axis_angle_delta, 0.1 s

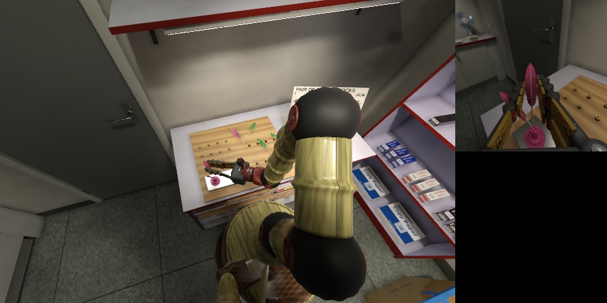R 400 113 181, 62 73 -29, 75 -66 -5, 22. Camera 38 167 902, 49 -19 -85, -35 -94 0

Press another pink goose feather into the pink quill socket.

position: 0.0 0.0 -0.1; gripper: 1.7
